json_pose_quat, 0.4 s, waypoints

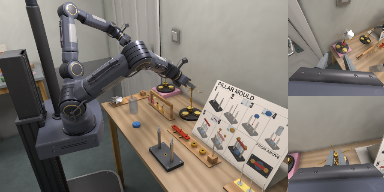R 684 -91 188, 76 5 -65, 7 -100 0, 11. L 508 395 308, 68 -32 -66, -43 -90 0, 50. Camera 123 -1080 699, 24 86 -45, 95 -30 -6
{"right": {"position": [0.684, -0.091, 0.188], "rotation": [0.014, -0.907, -0.032, -0.421], "gripper": 0.011}, "left": {"position": [0.508, 0.395, 0.308], "rotation": [0.090, 0.889, -0.200, 0.402], "gripper": 0.050}}

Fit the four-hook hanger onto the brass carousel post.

{"right": {"position": [0.685, -0.090, 0.188], "rotation": [0.015, -0.907, -0.032, -0.420], "gripper": 0.030}, "left": {"rotation": [0.089, 0.889, -0.200, 0.402]}}
